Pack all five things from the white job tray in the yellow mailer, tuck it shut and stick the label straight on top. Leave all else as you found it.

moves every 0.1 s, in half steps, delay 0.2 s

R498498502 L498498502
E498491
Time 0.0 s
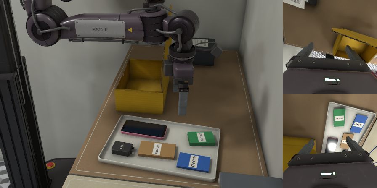C531 R528623451500600500503500400110e439573469 L514611544500600500503500400110e432574579

E493469
E487448
E485440
E489454
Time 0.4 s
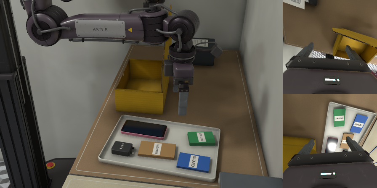C531 R528623451500600500503500400110e439573469 L514611544500600500503500400110e432574579

hold
hold
hold
hold
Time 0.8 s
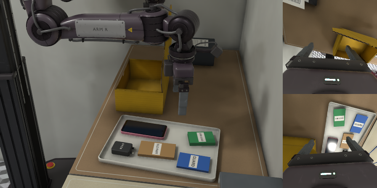C531 R528623451500600500503500400110e439573469 L514611544500600500503500400110e432574579

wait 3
B499495501
B496484504
B492471507
B489460509
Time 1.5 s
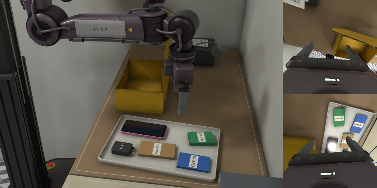C531 R528623451500600500503500400110e439573469 L514611544500600500503500400110e432574578

B488452510
B487449510
B487451510
B489457510
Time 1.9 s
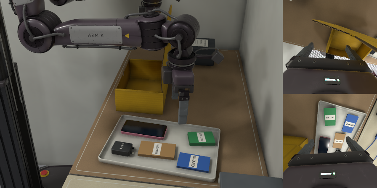C531 R526623438500600500506500400110e437573453 L510611530500600500506500400110e427574562

B492466509
B494477506
B497490502
hold
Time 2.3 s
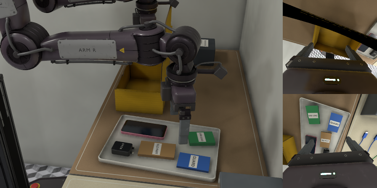C531 R524623421500600501509501400110e435573435 L506611513500600501509501400110e422574543

hold
hold
hold
hold
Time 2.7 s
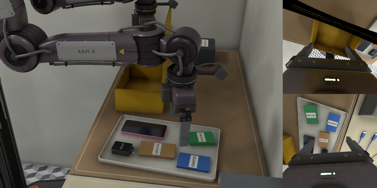C531 R524623420500600500509500400110e435573432 L505611512500600500509500400110e421574541

hold
hold
hold
L498500504
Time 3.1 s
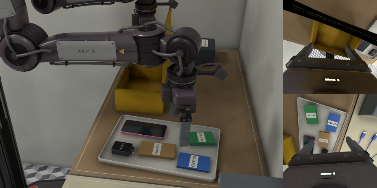C531 R524623419500600500509500400110e435573432 L505611511500600500509500400110e421574541

R498498502500500500473 L498498502500500500473
R488496506500500496500 L492498508500502496500
R478496512500500490500 L484500516498506492500
R466496518502500486500 L474500528498510486500
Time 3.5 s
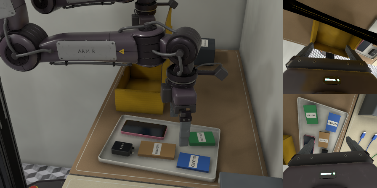C531 R524623420500600500509500400110e435573432 L505611512500600500509500400110e421574541

R460492524502500484500 L466500538496512480500
R454492528500500480500 L460502548496516474500
R450492530502500478500 L458502550496518472500
R446492531502502480500 L458500550496520472500
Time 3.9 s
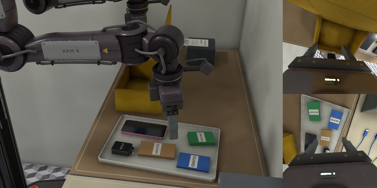C531 R518622423509600501509500400083e424575436 L501611517510599498502498400083e411575545

R444492531500508484500 L458500550494520472500
R440492531500512488500 L458500550494518472500
R438492531500512490500 L458500548496518472500
R438492531500514492500 L458498548498518472500e425458427
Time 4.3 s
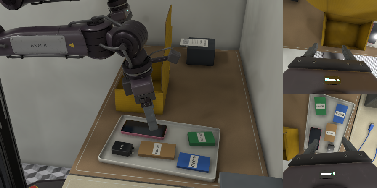C531 R508621429523597501508500400083e404573441 L493611527528596492489495401083e387572549

R440492529500516494500 L456500550498518472500e445462437
R444494527500516494500 L456500548496518472500e456470486
R450494526500514496500 L456500546496518474500
R456494524500512496500 L462498540496516478500
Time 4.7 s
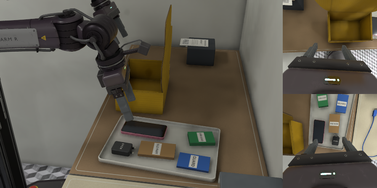C531 R493619436530595498496499400083e387568434 L483611539548586483472497404083e370563535

R462496520502510496500 L472498530496512484500
R472498514502506498500 L482498518496508490500
R480498508500504500500 L490500510498504492500
R488498504500504500500 L496500504
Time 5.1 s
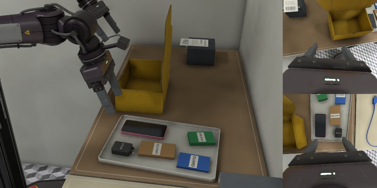C531 R485618441533594495487499401083e381563420 L475611547558577475461499408083e362558540

L498500500
R498500500500500500500
hold
hold
